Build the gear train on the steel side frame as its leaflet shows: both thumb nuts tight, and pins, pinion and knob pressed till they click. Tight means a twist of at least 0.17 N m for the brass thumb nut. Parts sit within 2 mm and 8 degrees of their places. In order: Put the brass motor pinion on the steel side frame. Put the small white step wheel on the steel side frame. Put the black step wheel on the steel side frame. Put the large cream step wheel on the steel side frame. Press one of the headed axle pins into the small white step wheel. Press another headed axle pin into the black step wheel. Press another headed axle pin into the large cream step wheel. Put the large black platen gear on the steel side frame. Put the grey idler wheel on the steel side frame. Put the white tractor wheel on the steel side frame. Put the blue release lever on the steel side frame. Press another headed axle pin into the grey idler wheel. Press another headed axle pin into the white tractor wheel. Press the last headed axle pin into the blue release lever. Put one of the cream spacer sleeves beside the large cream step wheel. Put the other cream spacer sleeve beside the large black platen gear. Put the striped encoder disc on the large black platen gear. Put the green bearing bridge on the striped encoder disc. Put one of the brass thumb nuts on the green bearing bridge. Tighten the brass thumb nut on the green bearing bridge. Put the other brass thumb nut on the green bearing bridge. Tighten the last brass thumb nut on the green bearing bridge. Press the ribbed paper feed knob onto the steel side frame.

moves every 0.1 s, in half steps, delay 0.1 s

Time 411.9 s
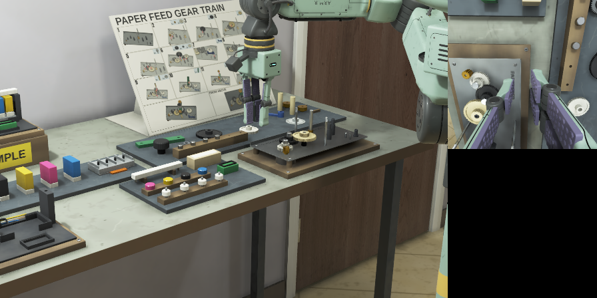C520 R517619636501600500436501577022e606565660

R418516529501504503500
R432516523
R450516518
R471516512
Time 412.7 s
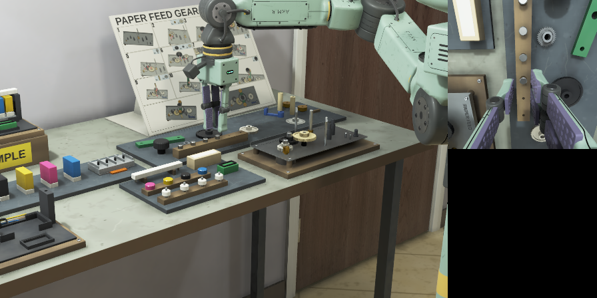C520 R498624643500600500437500578022e586569660

hold
R499500502
R499506502
R500516500500502500500
R500522500
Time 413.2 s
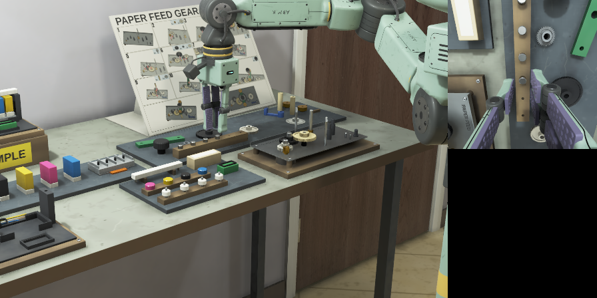C520 R498625643500600500438500578022e587569660

R500522500
R500516500
R500508500
hold
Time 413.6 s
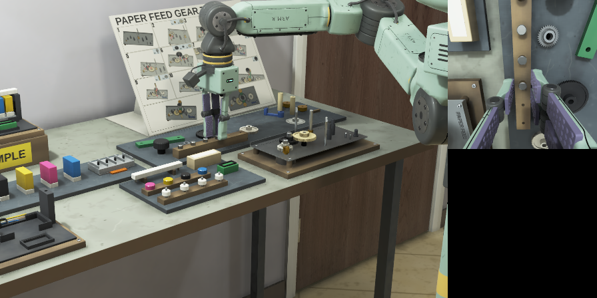C520 R498629643500600500438500579022e587571661

hold
R500500500500500500478
hold
hold
hold
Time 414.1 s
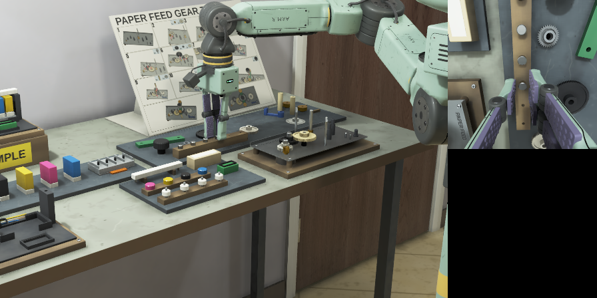C520 R498629643500600500438500579014e587571661

hold
hold
hold
hold
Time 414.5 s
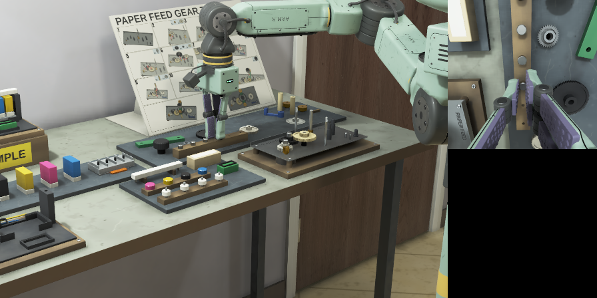C520 R498629643500600500438500579008e587571661

R500488500
R500468500
R507444498
R518422495500498500500
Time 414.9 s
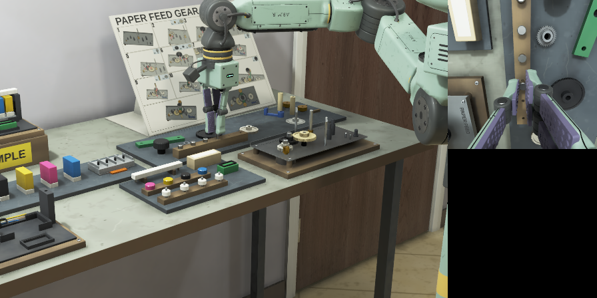C520 R498625643500600500438500579008e587570660

R545428489500496500500
R577458480501492498500
R598488476499490497500
R604502476498490499500
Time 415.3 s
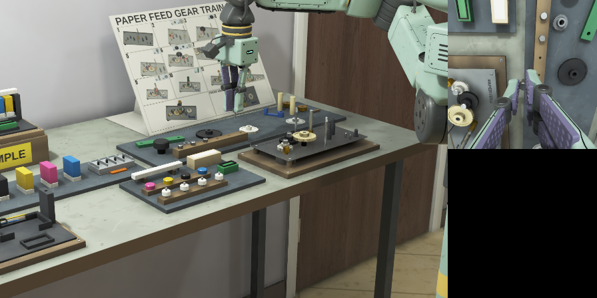C520 R510613640500600501435499576008e596563659

R604504474498490499500
R605504472499490497500
R598506474499492497500
R584506478499492497500
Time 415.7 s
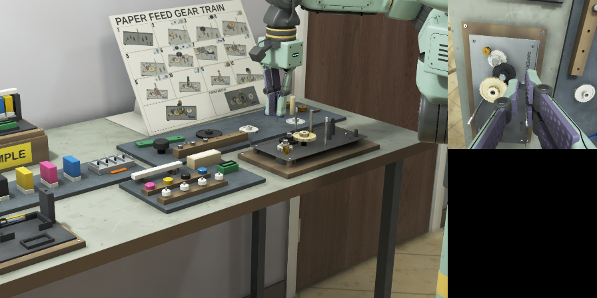C520 R533613634499600501430499571008e617564659

R564508484499494497500
R539514489
R516514495499498497500
hold
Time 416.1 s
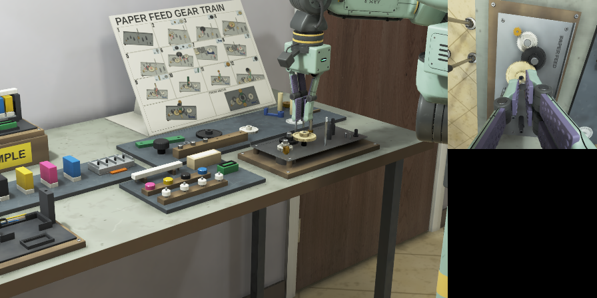C520 R544615631500600500427500569008e630567657

hold
R500500500
hold
R500502500
R500504500
R500506500
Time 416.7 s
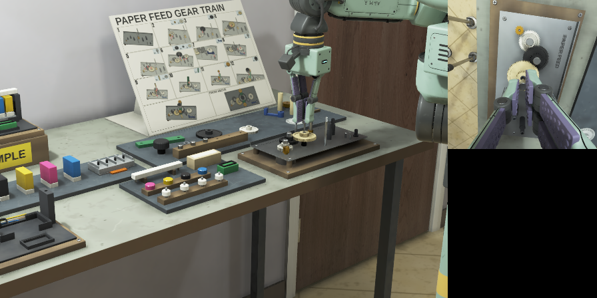C520 R545616631500600500427500568008e630568658

R500508500
R501510498
R501510498
R500508500
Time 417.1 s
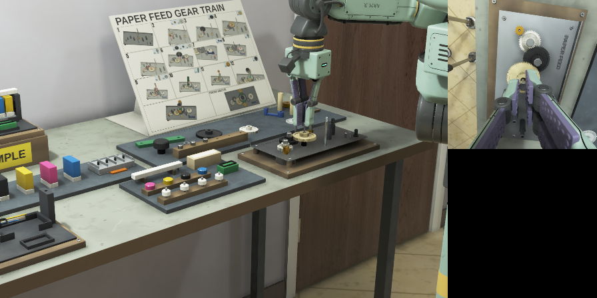C520 R545618631500600500427500568008e630568658

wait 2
R500502500
hold
R500506500
R500514500
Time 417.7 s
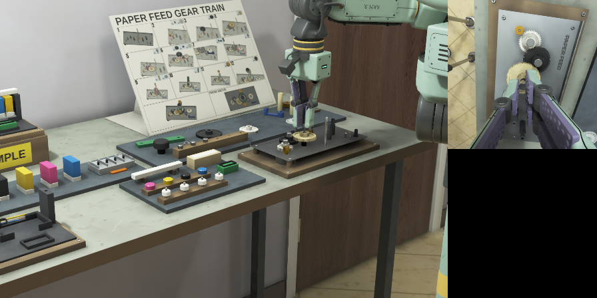C520 R545618631500600500427500568008e630569658

R500522500
R500524500
R500522500
hold
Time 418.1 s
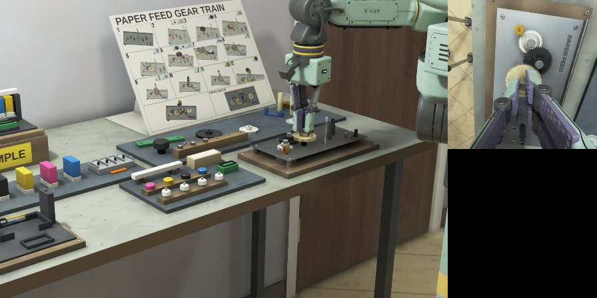C520 R545621631500600500427500568008e630570658

R500514500
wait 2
R500506500
R500498500
hold
R500496500
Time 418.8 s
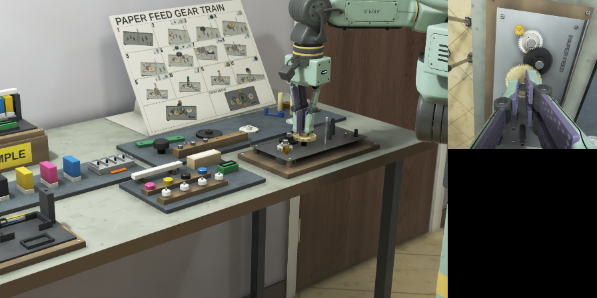C520 R545621631500600500427500568008e630570658

hold
hold
R500496500500500500514
hold
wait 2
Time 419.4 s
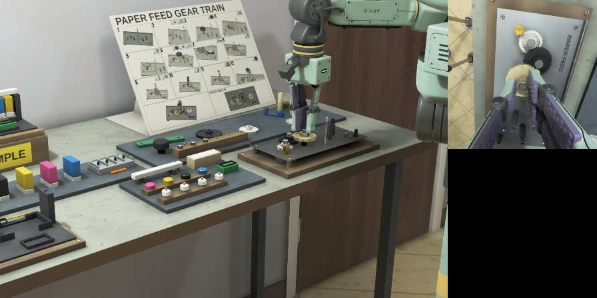C520 R545621631500600500427500568020e630570658

hold
hold
R497492501
R492476506500502500500
R474472517500506500507
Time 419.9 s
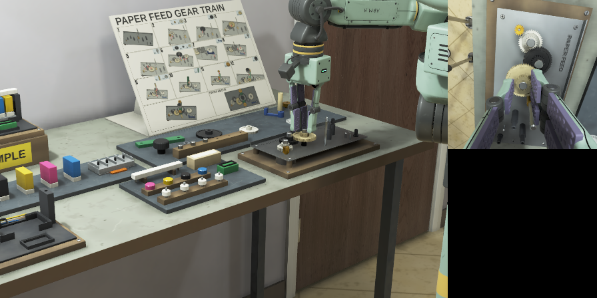C520 R545620631500600500427500568022e630570658

R448480532500512500500
R428496543500516500500
R420510549500518500500
R418518550502518501500
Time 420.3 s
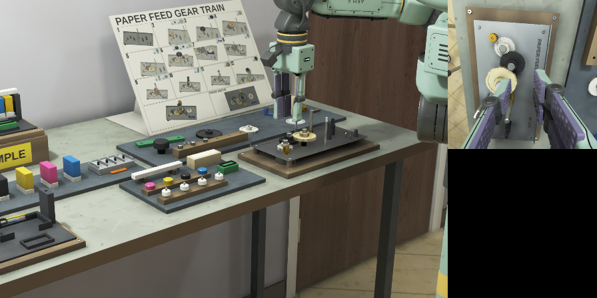C520 R535616638501600500433501574029e621566659

R415522551502518501500
R416520549501518503500
R415520551501520503500
R417522552501520503500
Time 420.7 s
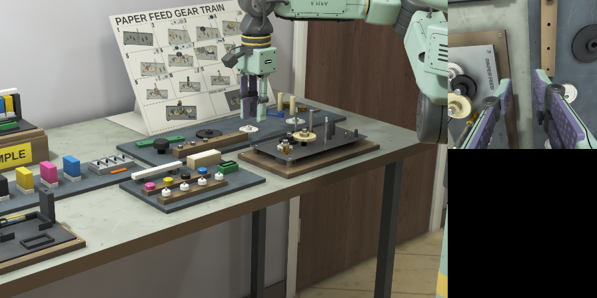C520 R516620648501600499443501582029e605567661

R418522550502518501500
R428520545502516501500
R441518536502512501500
R459516525501510503500
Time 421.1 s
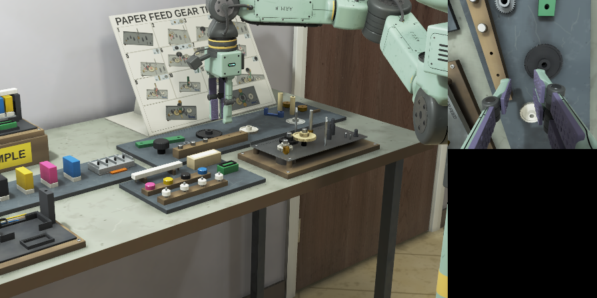C520 R499624659501600499455501589029e589570661

R477516514
R489514507
R497508503
R499502502502500501500
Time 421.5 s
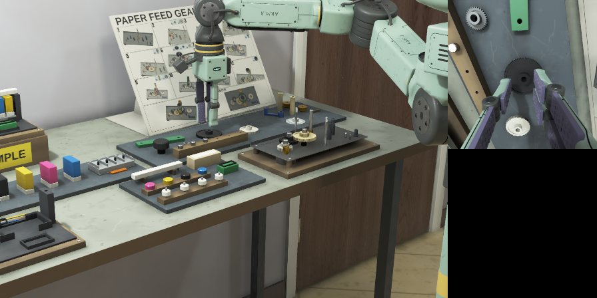C520 R493627663500600499459501591029e583572660

R500500500
hold
R500506500
R500516500
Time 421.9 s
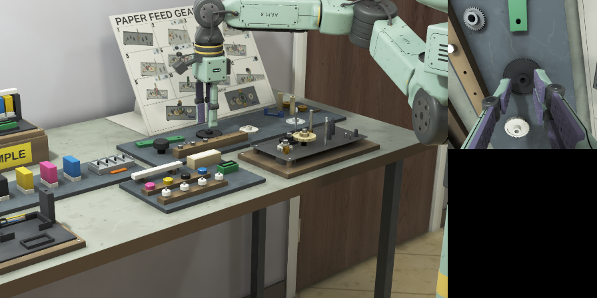C520 R493628663500600500459500591029e583572660

R500524500
R499522502
R499516502
R500508500
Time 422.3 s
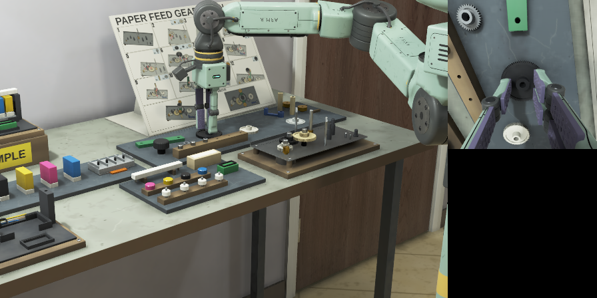C520 R493632663500600500459500591029e583574661

hold
hold
R500500500500500500471
hold
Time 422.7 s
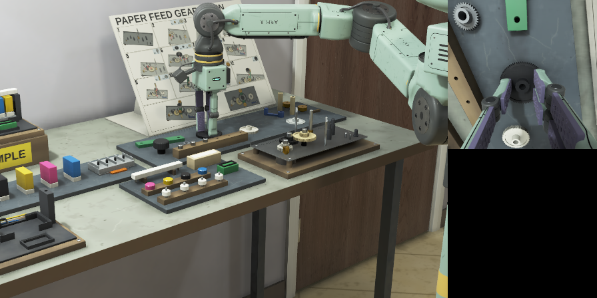C520 R493633663500600500459500591029e583575661

hold
hold
hold
hold
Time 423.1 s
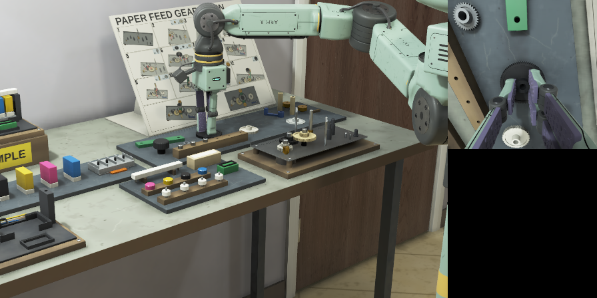C520 R493633663500600500459500591016e583575661

hold
hold
R502488501
R503468499
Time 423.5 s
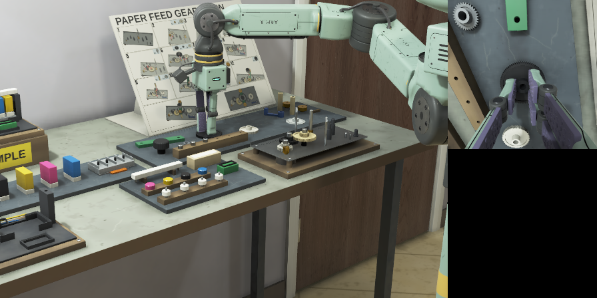C520 R493633663500600500459500591015e583575661

R514444494500502500500
R533426487
R553422479500502500500
R572434470498504499500
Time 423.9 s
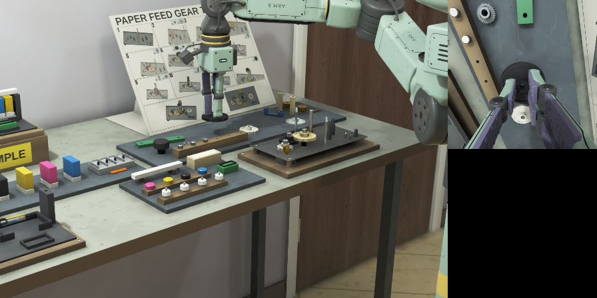C520 R496622661500600500460500592015e587569660

R586452466498506499500
R593468464
R598480461499504497500
R600486460499506497500
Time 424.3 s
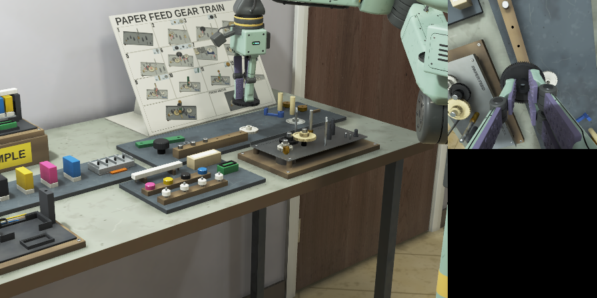C520 R514611654499600501463499593015e604562659

R601490458499506497500
R598492459497504497500
R591492463497504497500
R578494470498504499500
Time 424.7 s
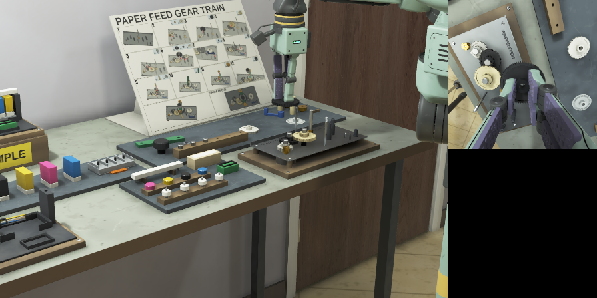C520 R538608645500600501466499594015e625560656

R558500476498504499500
R536510486
R517512493
R505506497
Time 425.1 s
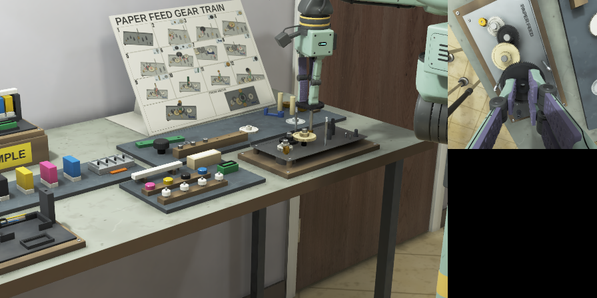C520 R548608641500600500468500595015e637561652

hold
hold
R500504500
R502506501
R502508501
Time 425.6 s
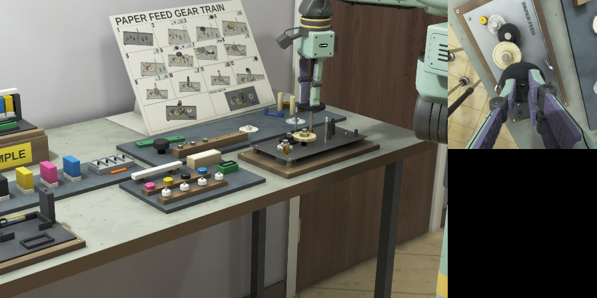C520 R549609640500600500468500595015e638562652

R500508500
R500508500
R500510500
hold
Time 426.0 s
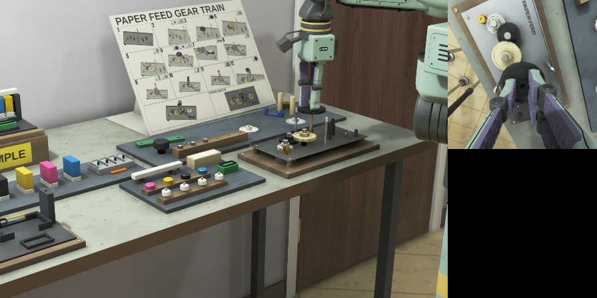C520 R549611640500600500468500595015e638563652

hold
hold
R500512500
R500526500
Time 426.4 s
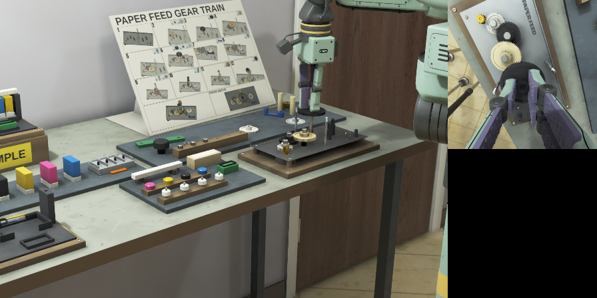C520 R549612640500600500468500595015e638563652

R500536500
R500536500
R500532500
R500526500
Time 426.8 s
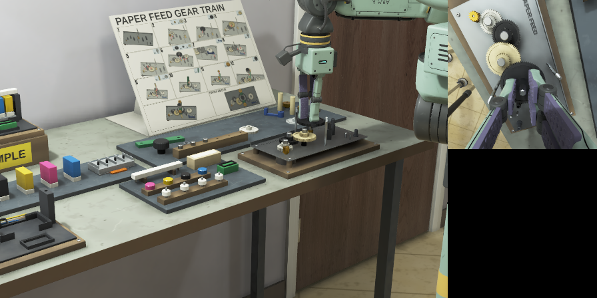C520 R549618641500600500468500595015e638566654

R500514500
hold
hold
R500502500500500500513
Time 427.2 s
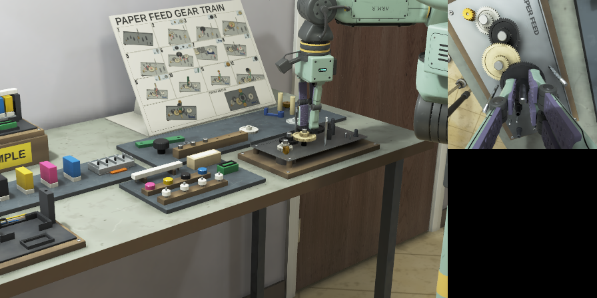C520 R549622640500600500468500595015e638567654

hold
hold
hold
hold
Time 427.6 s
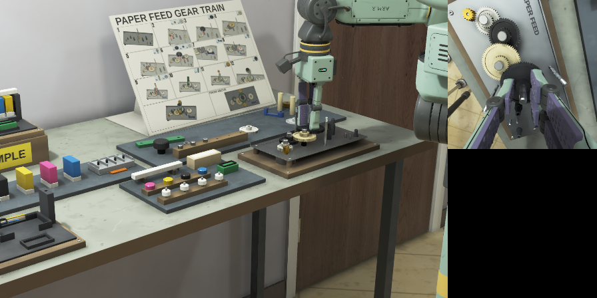C520 R549622640500600500468500595024e639567654

hold
R500492500
R500472500
R491448501500504500500
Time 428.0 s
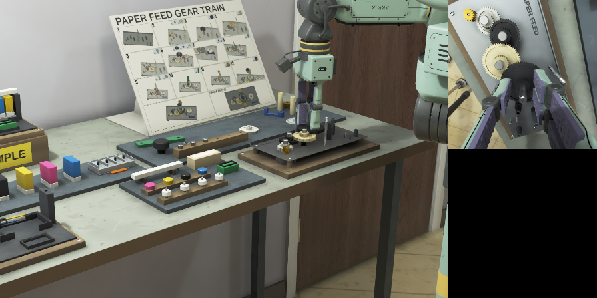C520 R549621640500600500468500595029e638567654

R473432500500510500500
R446446500501518498496e437476514
R418486500501528498500e408506534
R403516501500534500500e398510531
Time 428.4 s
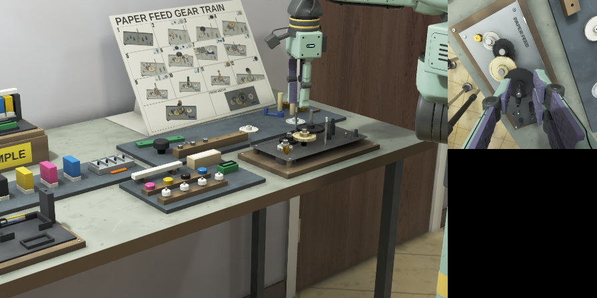C520 R543609640500600500476500597028e631561654

R398528500500536500500e398514525
R396530497500538500500e395522522
R398532500502538501500e400516513
R399532500501536503500
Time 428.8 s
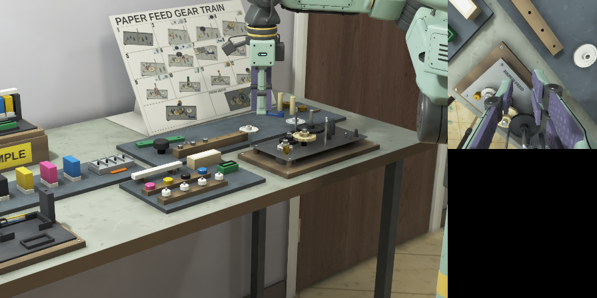C520 R522613640501600499502501600025e608565660

R396530499501536503500
R398530500501536503500
R399530500501536503500
R408530501501534503500
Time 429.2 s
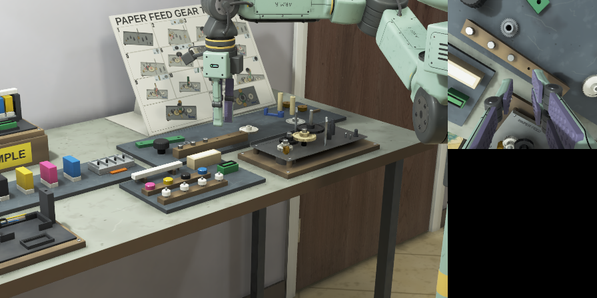C520 R497621640501600499532500595025e587566659

R418526500502530501500
R441524501502522501500
R466522500501512503500
R485518502
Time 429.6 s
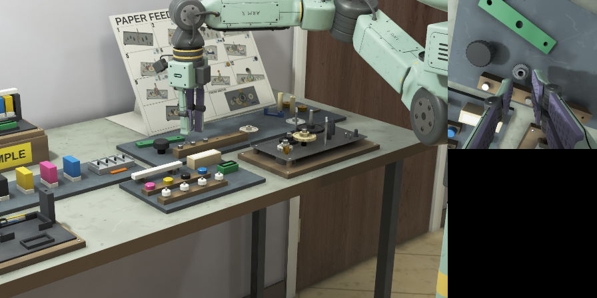C520 R482626640501600500549500587025e571568655

hold
hold
hold
hold
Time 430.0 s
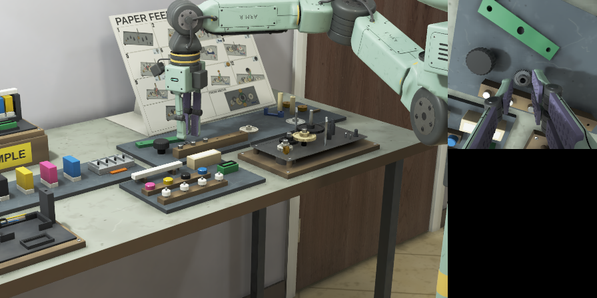C520 R481627640500600500550500587025e570569655

hold
R500512500
R500524500
R500526500
R500520500500502500500
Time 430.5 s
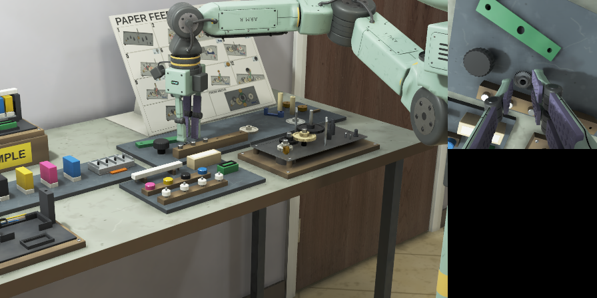C520 R481630640500600500550500587025e570570655

R500512500
hold
hold
R500500500500500500475
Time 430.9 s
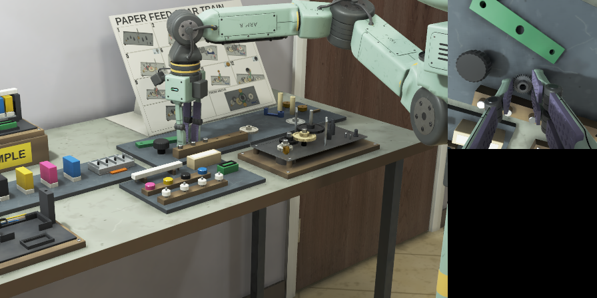C520 R481633640500600500551500586025e570571656

hold
hold
hold
hold
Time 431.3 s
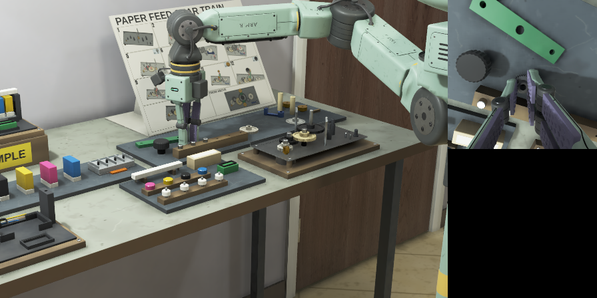C520 R481633640500600500551500586012e570571656

hold
R500496500
R502478501
R506456500
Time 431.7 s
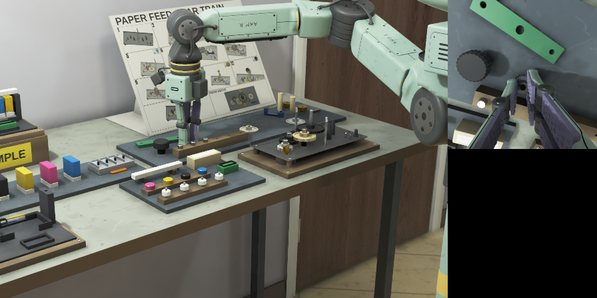C520 R481632640500600500551500586011e570571656

R521432500
R539416502
R564420503e556476509
R581434502e567496519
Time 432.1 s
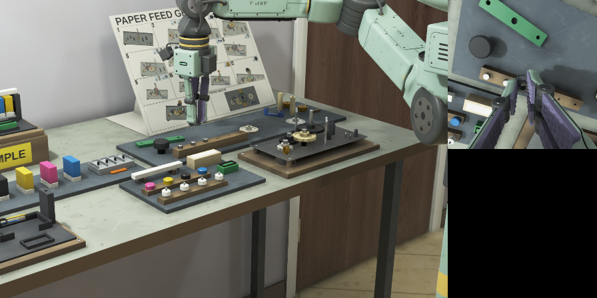C520 R487617640499600500551500586011e575564655

R593452504499502497500e582494519
R602466502e592488514
R606478502499502497500
R610486503
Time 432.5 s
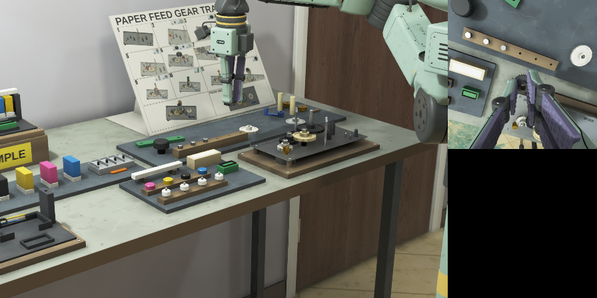C520 R505608641499600500551500586011e592562659

R610492503499502497500
R610494503
R606496502499502497500
R608498502499504497500
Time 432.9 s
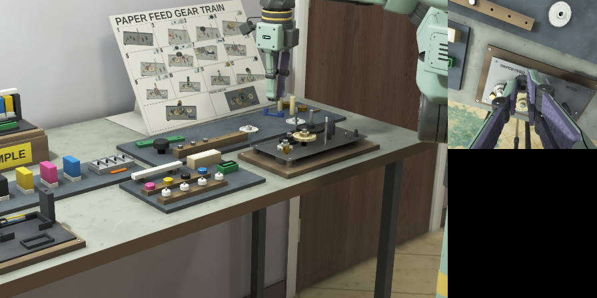C520 R531605641499600500553500585011e616562659

R612504503e611512472
R604512503e606518468
R585536501498502499500
R560556502
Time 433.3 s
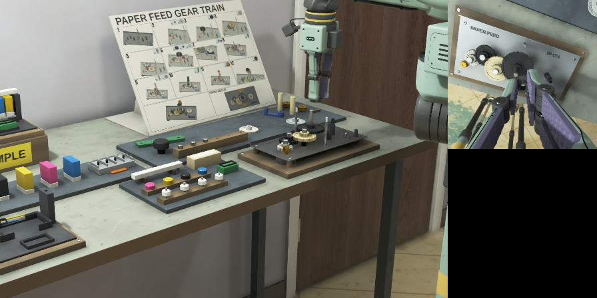C520 R554607642499600500554500584011e639565653

R531554501
R511538499
R502520501
hold
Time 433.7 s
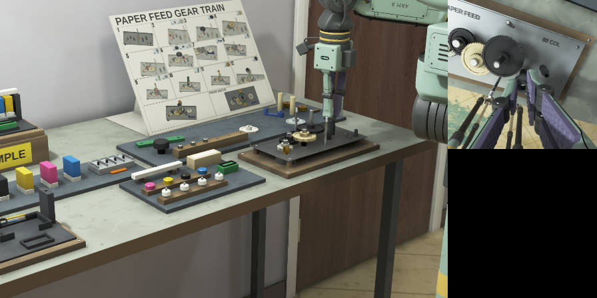C520 R560617642500600500555500584011e648572651

hold
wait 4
R500504500
R500506500
R500508500
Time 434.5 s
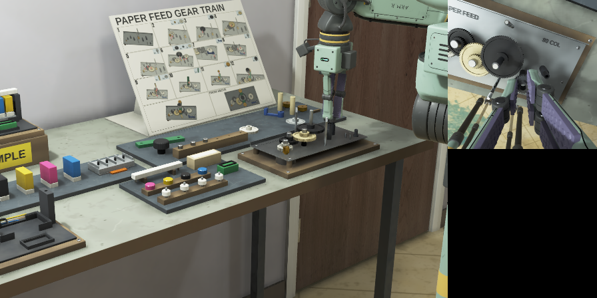C520 R560617642500600500555500584011e648573651

R498508499
R498510499
R500510500
R500512500
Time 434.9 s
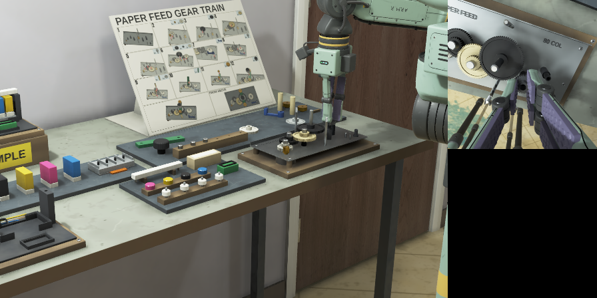C520 R559619642500600500555500584011e648573652

R500512500
R500512500
R500508500
R500504500
